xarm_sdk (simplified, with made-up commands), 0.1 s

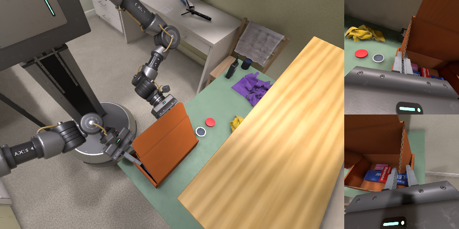R 596 -5 123, 85 23 -48, 27 -96 3, 24. L 604 210 130, 96 4 -27, 5 -100 4, 3. Base. Camera 767 -67 720, -31 41 -86, 73 68 6
right.set_servo_cartesian([595.9, -4.9, 123.4, 176.4, -61.2, 19.2])
right.set_gripper_position(189)
left.set_servo_cartesian([604.0, 210.3, 130.5, 172.2, -74.0, 10.6])
left.set_gripper_position(20)
base.move(0.0, 0.0, 0.0)

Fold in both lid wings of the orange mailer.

right.set_servo_cartesian([593.0, -4.3, 110.1, 175.7, -62.1, 19.8])
right.set_gripper_position(187)
left.set_servo_cartesian([599.7, 209.1, 113.9, 173.1, -76.2, 9.7])
left.set_gripper_position(30)
base.move(0.3, 0.0, 0.0)
